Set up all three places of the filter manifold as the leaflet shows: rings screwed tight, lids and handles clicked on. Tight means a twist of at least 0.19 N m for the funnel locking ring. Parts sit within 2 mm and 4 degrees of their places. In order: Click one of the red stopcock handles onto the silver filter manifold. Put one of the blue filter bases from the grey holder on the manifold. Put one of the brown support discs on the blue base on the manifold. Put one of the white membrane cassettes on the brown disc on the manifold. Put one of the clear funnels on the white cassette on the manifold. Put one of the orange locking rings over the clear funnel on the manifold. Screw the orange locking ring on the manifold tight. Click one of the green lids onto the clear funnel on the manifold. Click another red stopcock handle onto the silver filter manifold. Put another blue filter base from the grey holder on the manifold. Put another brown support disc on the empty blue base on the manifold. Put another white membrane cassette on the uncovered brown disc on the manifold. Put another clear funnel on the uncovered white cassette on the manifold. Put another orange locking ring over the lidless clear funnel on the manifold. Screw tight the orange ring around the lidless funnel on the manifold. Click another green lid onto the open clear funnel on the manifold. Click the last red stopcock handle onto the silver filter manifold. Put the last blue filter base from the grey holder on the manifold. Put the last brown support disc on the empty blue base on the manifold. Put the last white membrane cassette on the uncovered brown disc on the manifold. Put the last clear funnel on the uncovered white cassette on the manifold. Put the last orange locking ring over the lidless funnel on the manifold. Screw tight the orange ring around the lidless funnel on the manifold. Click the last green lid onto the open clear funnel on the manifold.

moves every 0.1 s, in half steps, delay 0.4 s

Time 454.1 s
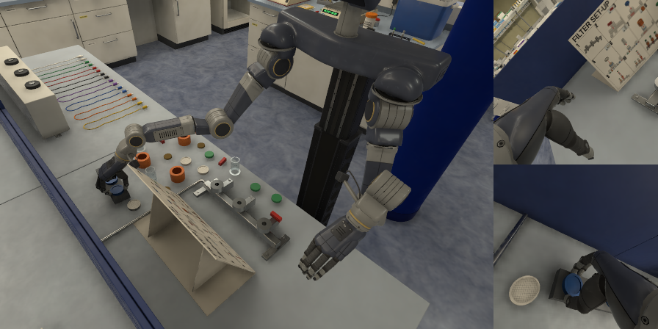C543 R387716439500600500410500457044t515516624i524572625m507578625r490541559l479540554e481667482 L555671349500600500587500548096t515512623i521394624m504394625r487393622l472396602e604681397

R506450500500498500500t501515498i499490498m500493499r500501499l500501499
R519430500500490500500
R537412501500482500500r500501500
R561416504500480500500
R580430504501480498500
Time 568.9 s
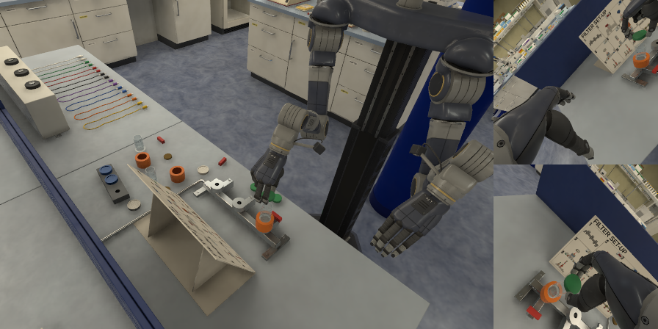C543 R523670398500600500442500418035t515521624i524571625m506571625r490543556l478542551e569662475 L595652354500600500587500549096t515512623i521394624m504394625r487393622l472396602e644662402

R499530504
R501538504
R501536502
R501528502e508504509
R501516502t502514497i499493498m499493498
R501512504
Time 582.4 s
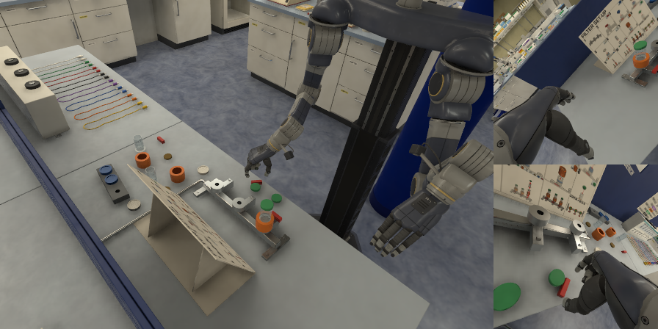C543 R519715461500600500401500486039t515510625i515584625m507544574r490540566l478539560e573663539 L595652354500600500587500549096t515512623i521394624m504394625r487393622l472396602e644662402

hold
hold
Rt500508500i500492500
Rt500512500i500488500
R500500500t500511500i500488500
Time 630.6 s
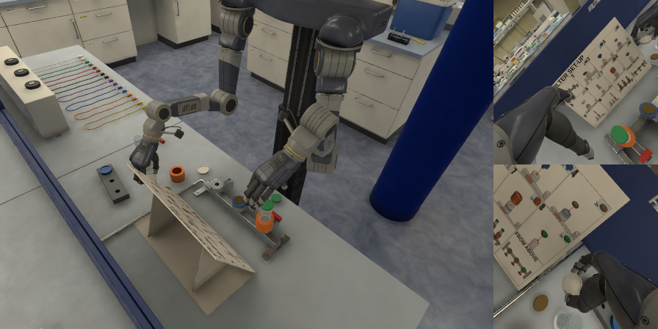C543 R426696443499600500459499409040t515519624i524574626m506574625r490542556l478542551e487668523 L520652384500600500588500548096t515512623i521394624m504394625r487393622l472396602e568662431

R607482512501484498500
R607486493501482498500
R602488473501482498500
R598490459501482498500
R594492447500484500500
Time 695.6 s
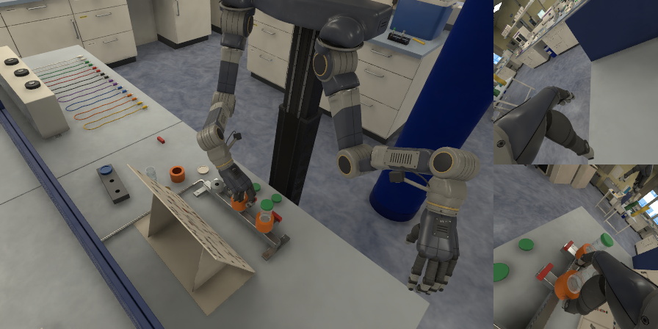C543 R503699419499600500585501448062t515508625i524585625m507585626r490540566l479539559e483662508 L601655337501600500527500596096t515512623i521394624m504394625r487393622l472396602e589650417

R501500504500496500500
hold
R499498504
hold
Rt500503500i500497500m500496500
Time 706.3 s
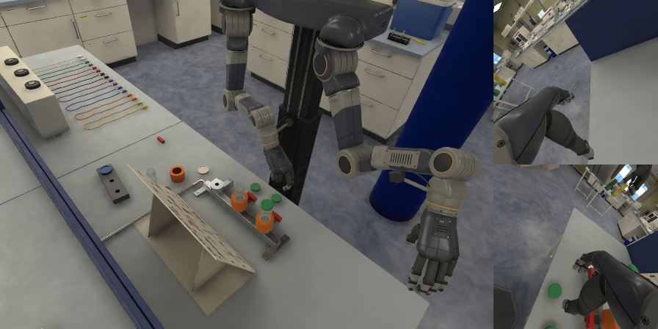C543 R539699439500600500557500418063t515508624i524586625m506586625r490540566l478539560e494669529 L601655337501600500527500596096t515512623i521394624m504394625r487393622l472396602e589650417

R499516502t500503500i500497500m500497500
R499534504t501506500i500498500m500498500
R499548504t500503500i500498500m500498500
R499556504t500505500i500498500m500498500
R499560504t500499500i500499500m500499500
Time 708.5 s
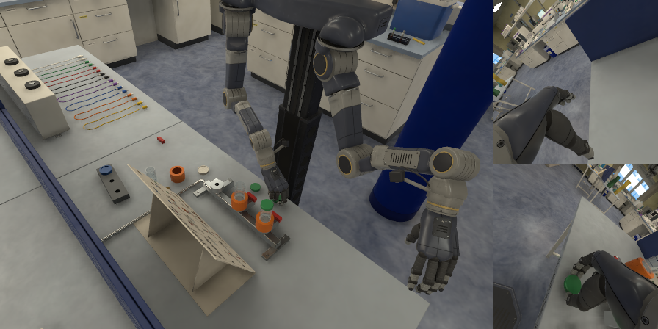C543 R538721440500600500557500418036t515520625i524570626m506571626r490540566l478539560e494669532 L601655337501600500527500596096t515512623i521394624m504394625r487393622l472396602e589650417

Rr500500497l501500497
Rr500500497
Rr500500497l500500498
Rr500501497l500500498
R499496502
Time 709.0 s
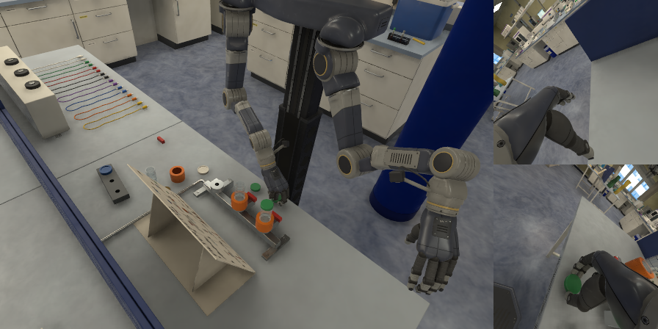C543 R538721440500600500557500418034t515522624i524570625m506571625r490540563l479539557e494669532 L601655337501600500527500596096t515512623i521394624m504394625r487393622l472396602e589650417

R499480502500502500500r500501498l500501498
R499458502500506500500
R498432501500512500500
R494412498500516500500r499501499l500501499
R487404494499518502500
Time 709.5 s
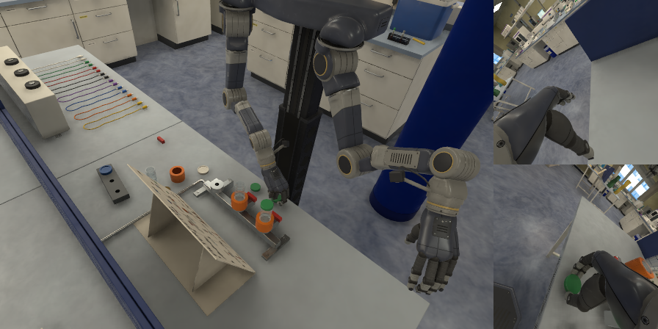C543 R538721440500600500557500418034t515521624i524570625m506571626r491541558l479539553e494669532 L601655337501600500527500596096t515512623i521394624m504394625r487393622l472396602e589650417

R481404492499520502500
R472406487500520500500
R464410481500520500500
R453420475502520501500e510492453
R444428470502520501500
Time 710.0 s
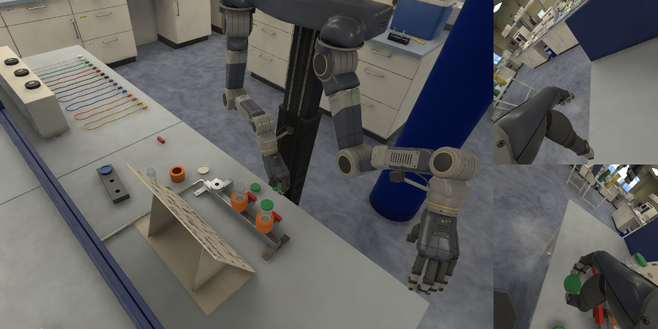C543 R537702439500600500546500411034t515521624i524570625m506570626r490542556l478541551e494669531 L601655337501600500527500596096t515512623i521394624m504394625r487393622l472396602e589650417

R435440466500520500500
R426452461500520500500
R421466457500520500500
R421476457500520500500
R433488465500516500500
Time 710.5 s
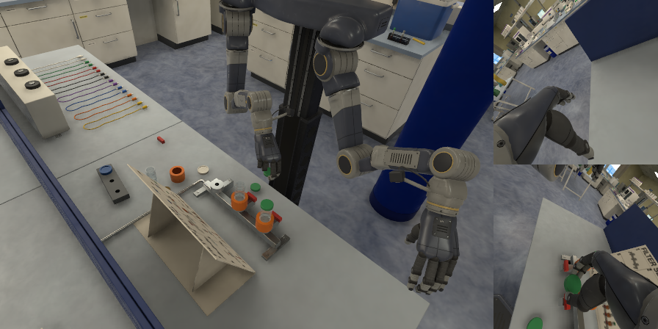C543 R526678432500600500528500404034t515521624i524570625m506570626r490542556l478541551e495667520 L601655337501600500527500596096t515512623i521394624m504394625r487393622l472396602e589650417

R453494477499510502500
R476496491499506502500
hold
R501498502
hold
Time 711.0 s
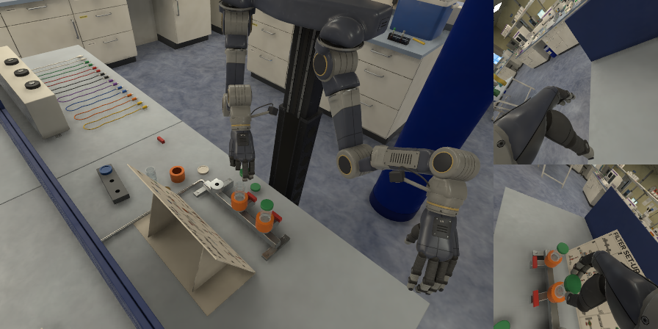C543 R504670420501600501510500400034t515521624i524570625m506570626r490542556l478541551e493663508 L600655337501600500527500596096t515512623i521394624m504394625r487393622l472396602e589650418

hold
hold
R501514502
R501532502
R501538502
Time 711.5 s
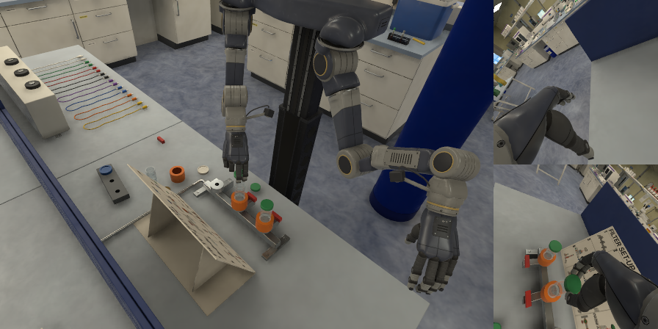C543 R502670419500600501508501400034t515521624i524570625m506570626r490542556l478541551e493663507 L601655337501600500527500596096t515512623i521394624m504394625r487393622l472396602e589650418

R501536502
R499526504
R499518504498500499500
R499512502
R501510502
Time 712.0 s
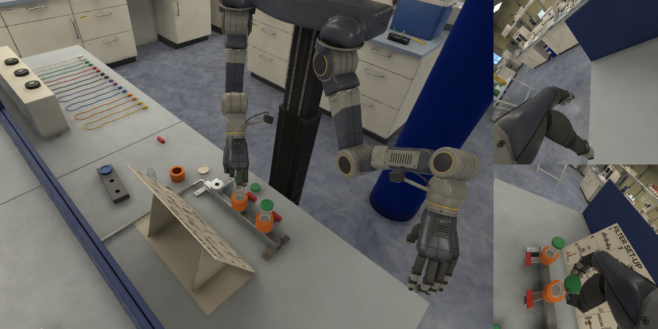C543 R502676419500600501508501400034t515521624i524570625m506570626r490542556l478541551e493664510 L601655337501600500527500596096t515512623i521394624m504394625r487393622l472396602e589650418

R501506504
R501504504
hold
hold
R499498502
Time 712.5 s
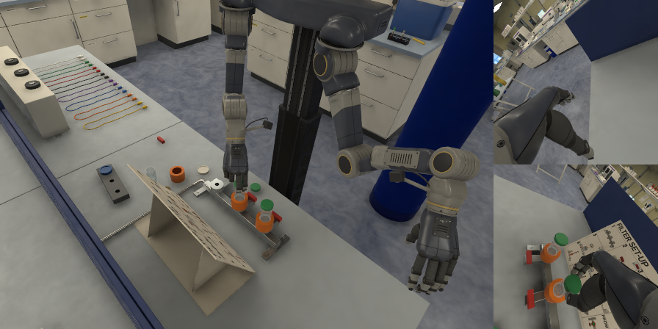C543 R502681419500600500508500400034t515521624i523570625m506570626r490542556l478541551e493665513 L601655337501600500527500596096t515512623i521394624m504394625r487393622l472396602e589650418

hold
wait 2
Rt500512498i500495499m500494498r500501499l500501500
R501500504t500505499i500498500m500497499
R501502504t500499500i500501500m500501500r500499500l500499500
Rt500498500i500502500m500502500r500499501l500499500
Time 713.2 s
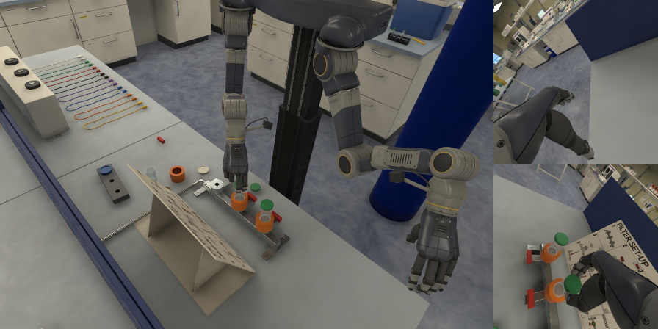C543 R502681419500600500508500400034t515521624i524570625m506570625r490542556l478541551e493665513 L601655337501600500527500596096t515512623i521394624m504394625r487393622l472396602e589650418

Rt500497500i500503500m500503500
Rt500496500i500504500m500504500
Rt500495500i500506500m500507500r500500503l501500502
R499498502t500497500i500505500r500499504l501499503
Ri500504500r500499503l501498504
Rr500499505l501499505
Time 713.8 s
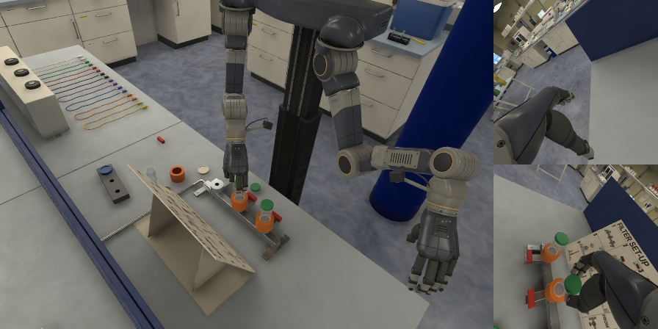C543 R502681419500600500508500400039t515518624i524572625m506573626r490541557l478541551e493666514 L601655337501600500527500596096t515512623i521394624m504394625r487393622l472396602e589650417

hold
Rr500500504l500500503
Rl500500502
Rr500500502
R501496504
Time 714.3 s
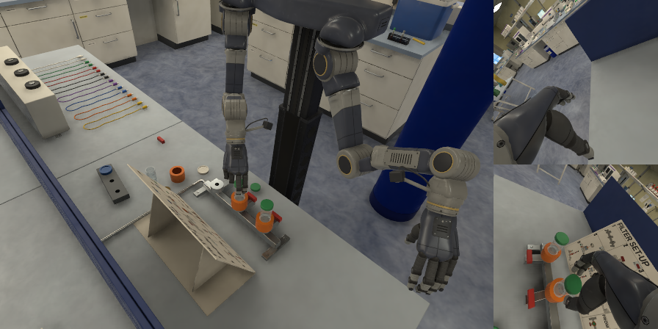C543 R502681419500600500508500400050t515514624i524579625m506579626r490540561l479539556e493666514 L601655337501600500527500596096t515512623i521394624m504394625r487393622l472396602e589650418

R499482504
R498466506500502500500
R480456525500506500500
R458454550500512500500
R442466568500516500500
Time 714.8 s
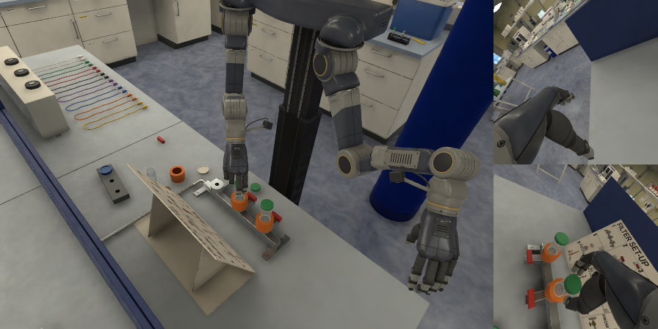C543 R502681419500600500508500400050t515514624i524579625m506579626r490540566l479539559e493666514 L601655337501600500527500596096t515512623i521394624m504394625r487393622l472396602e589650418

R434482578502516501500
R431494582502516501500
R431500582500516500500
R432502580500516500500
R432502580502516501500
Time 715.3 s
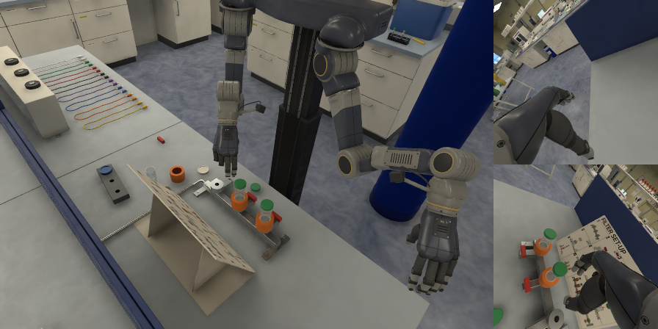C543 R493670430500600499498499400050t515514624i524579625m506580626r490540566l479539559e492666516 L601655337501600500527500596096t515512623i521394624m504394625r487393622l472396602e589650418

R432502580502516501500
R432502580502518501500
R432504580502518501500
R432504580500516500500
R432506580500516500500
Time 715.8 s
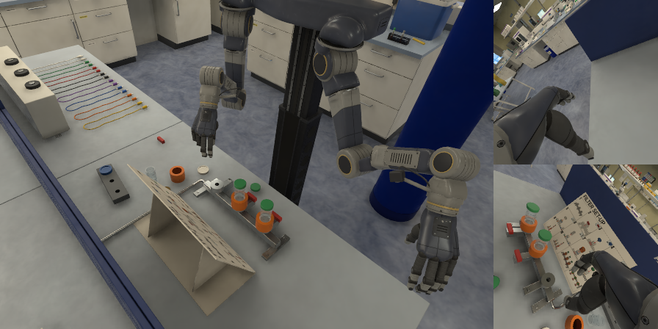C543 R473670451500600500483500401050t515514624i524579625m506580626r490540566l479539559e493669532 L601655337500600500527500596096t515512623i521394624m504394625r487393622l472396602e589650417

R432508580500516500500
R432508578500516500500
R434510578502516501500
R434514578502516501500
R432518580502516501500
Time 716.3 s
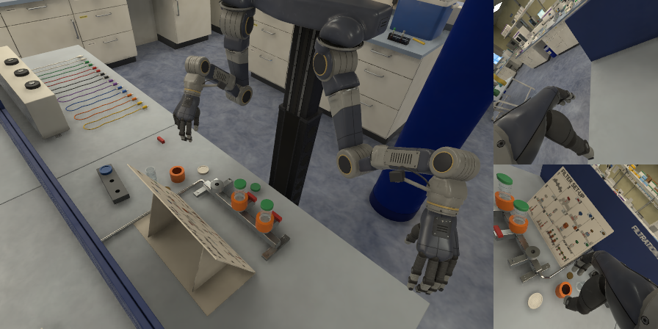C543 R455672473500600500467500406050t515514624i524579625m506580626r490540566l479539559e498669543 L601655337501600500527500596096t515512623i521394624m504394625r487393622l472396602e589650417

R432520578500516500500
R435522576500516500500
R435526576500516500500
R435530576502516501500
R438538573502516501500
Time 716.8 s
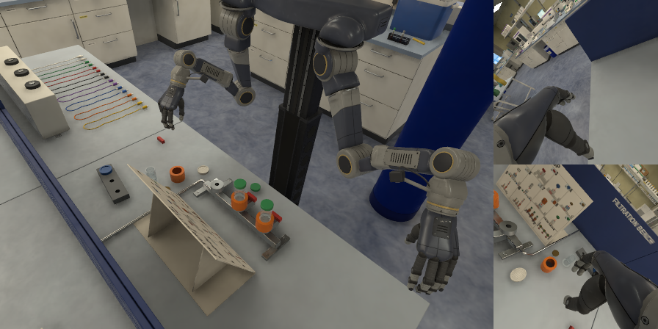C543 R436675494500600500453500412050t515514624i524579625m506580626r490540566l479539559e502669543 L601655337501600500527500596096t515512623i521394624m504394625r487393622l472396602e589650417

R441546570499516502500
R448560561499516502500
R457572552502518501500
R470568537502514501500
R485556521499510502500
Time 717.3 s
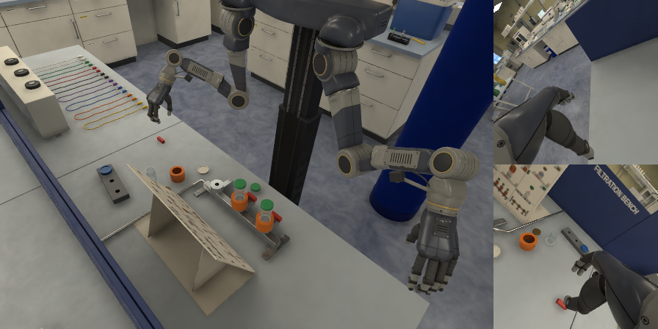C543 R418684514501600500440500420050t515514624i524579625m506580626r490540566l479539559e498669537 L601655337501600500527500596096t515512623i521394624m504394625r487393622l472396602e589650417

R495534509499506502500
hold
hold
hold
R499518498t500503500i500498500m500497500
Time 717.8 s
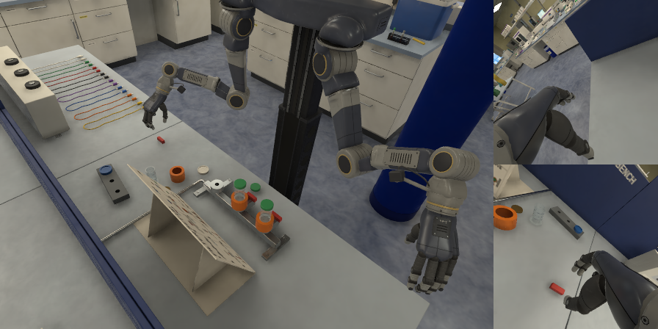C543 R410701524501600499431500428050t515514624i524579625m506580626r490540566l479539559e498669536 L600655337501600500527500596096t515512623i521394624m504394625r487393622l472396602e589650417

R499536498500498500500t500505500i500495500m500495500
R500548500t500505500m500495500
R500556500t500504500i500495500m500494500
R502560501t500504500i500496500
R501556502t500499500i499500500m500499500
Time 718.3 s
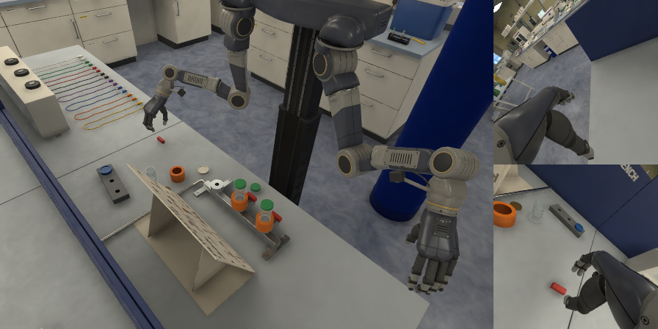C543 R409705524500600500431500428048t515516624i524578625m506578626r490540566l479539559e499669537 L601655337501600500527500596096t515512623i521394624m504394625r487393622l472396602e589650417

R499540504t500504500i500498500m500497499r500500499
R499522502t500502500i500499500m500499500r500501500
R499508502t500504500i500498500m500498500r500500499
R501502502t500501500m500501500r500500501
hold
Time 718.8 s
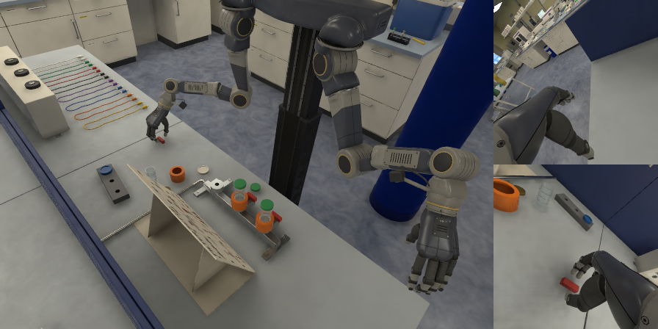C543 R409720523500600500431500428037t515520624i523573625m506572626r490540566l479539559e501669538 L601655337501600500527500596096t515512623i521394624m504394625r487393622l472396602e589650417

Rt500499500
Rt500504500i500496500m500496500
hold
Rt500505500i500495500m500495500
Rt500504500i500495500m500495500
Rt500504500i500495500m500495500
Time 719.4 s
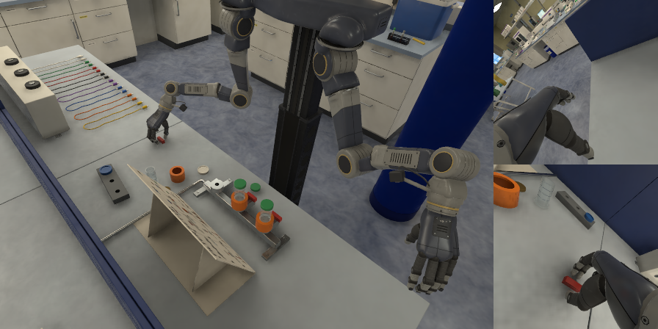C543 R409721523500600500431500428033t515523624i523570625m506571625r490540566l479539559e501669538 L601655337501600500527500596096t515512623i521394624m504394625r487393622l472396602e589650417

Rt500504500i500495500m500495500
Rt500504500i500495500m500495500
Rt500504500i500495500m500495500
Rt500502500i500495500m500495500
Rt500503499i500499499m500499499r500500499
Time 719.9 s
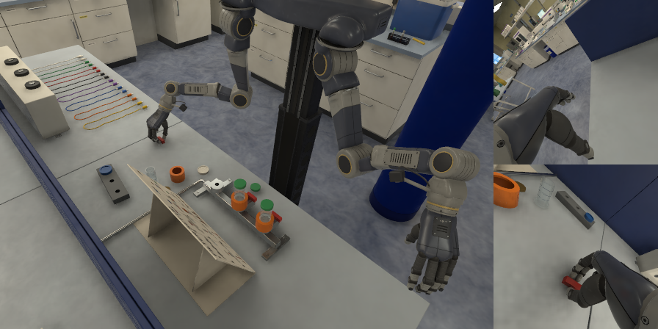C543 R409721523500600500431500428017t515530624i524562625m506562625r490540566l479539559e501669538 L601655337501600500527500596096t515512623i521394624m504394625r487393622l472396602e589650417

Rt500509497i499497498m500498498r500500498l500500499
Rt501515495i499495498m500496497r500500497l501500497
Ri499494498m500494497r500500497
Ri499493498m500493497r500500497l501501497
Rr500500497
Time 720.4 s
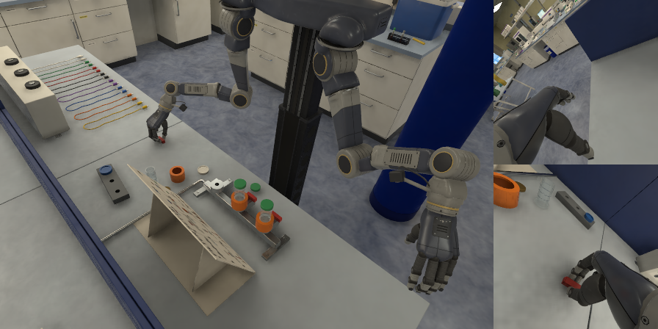C543 R409721523500600500431500428011t515532625i524558625m506558625r490540566l479539559e501669538 L601655337501600500527500596096t515512623i521394624m504394625r487393622l472396602e589650417

Rr500500497l500500498
Rr500500497l500500498
hold
R501498502r500501497l500501498
R502482501
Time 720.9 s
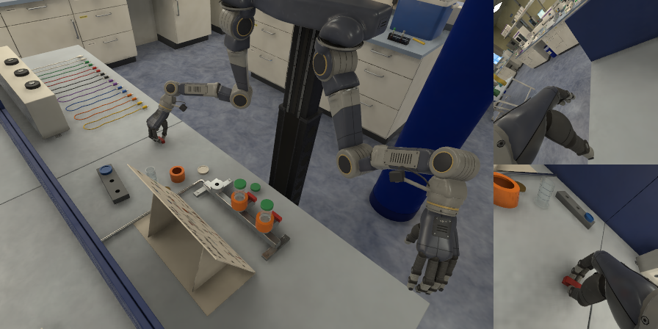C543 R409721523500600500431500428009t515534624i524558625m507559625r490540561l479540555e501669538 L601655337501600500527500596096t515512623i521394624m504394625r487393622l472396602e589650417

R505460497
R521440486t502513496r499501499l500501499
R538430472
R553436457500502500500
R562450448r500501499l500500499e545486558
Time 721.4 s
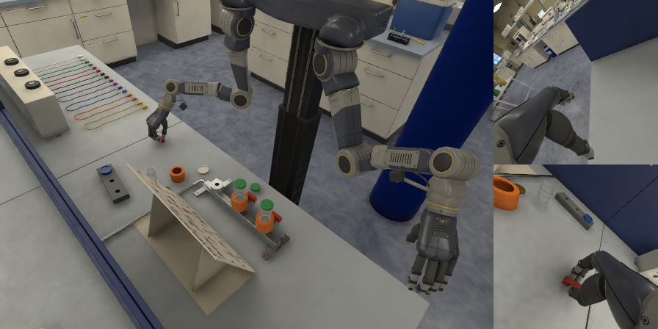C543 R410718523500600500431500428009t515534624i524558625m507559625r490541557l479541552e501669539 L600655337501600500527500596096t515512623i521394624m504394625r487393622l472396602e589650417

R568462441
R571472440
R572478441
R573482439
R574486437
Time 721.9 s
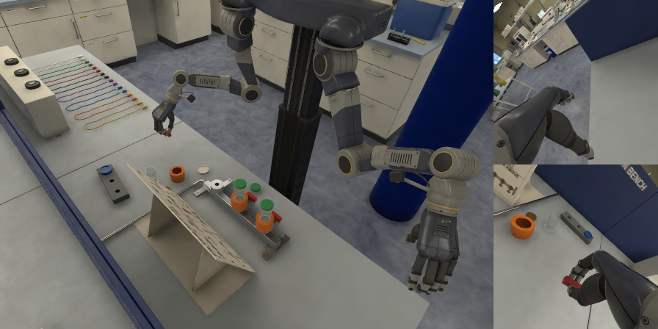C543 R422702512500600501430500428010t516534624i524558625m507558625r490542556l478542551e511667548 L601655337501600500527500596096t515512623i521394624m504394625r487393622l472396602e589650417

R576488437498502499500
R575492439
R575494439
R573494439
R573496439
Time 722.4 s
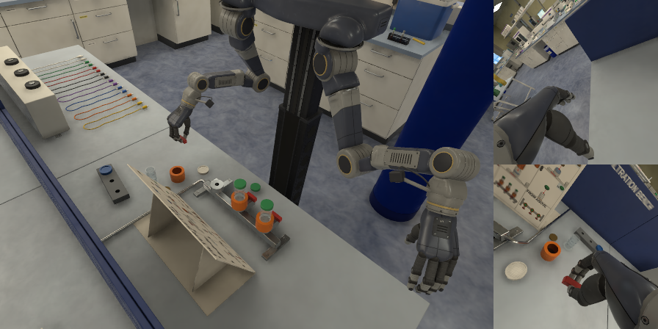C543 R443697494500600500430500428009t516534624i524558625m507558625r490542556l478542551e518662561 L601655337501600500527500596096t515512623i521394624m504394625r487393622l472396602e589650417

R576498437
R576498437
R573498439501502498500
R573498439
R576500437
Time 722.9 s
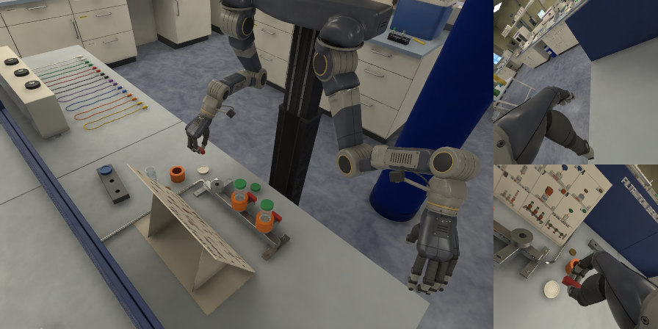C543 R464696476500600500430500429009t516534624i524558625m507558625r490542556l478542551e515661565 L601655337501600500527500596096t515512623i521394624m504394625r487393622l472396602e589650417

R572500441
R558498453
R542498467
R522500484498500499500
hold
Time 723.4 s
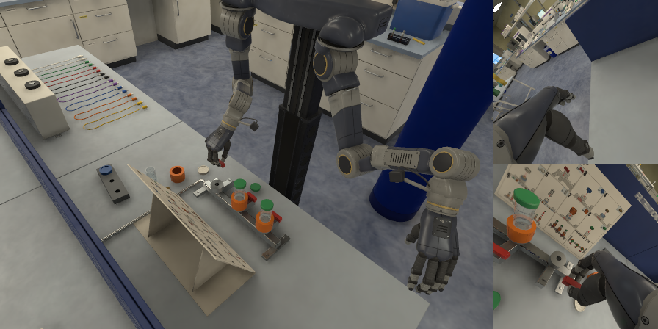C543 R486696456500600500429500429009t516534624i524558625m507558625r490542556l478542551e499668550 L601655337501600500527500596096t515512623i521394624m504394625r487393622l472396602e589650417

hold
R499498504
R499502502
R499516502500502500500
R497532503500504500500
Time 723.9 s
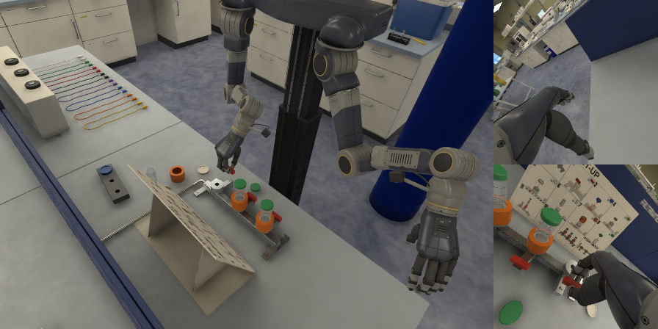C543 R492696451500600500429500430009t516534624i524558625m507558625r490542556l478542551e494669544 L601655337501600500527500596096t515512623i521394624m504394625r487393622l472396602e589650417

R497546503
R499550504
R501538504
R501522504
R501510504
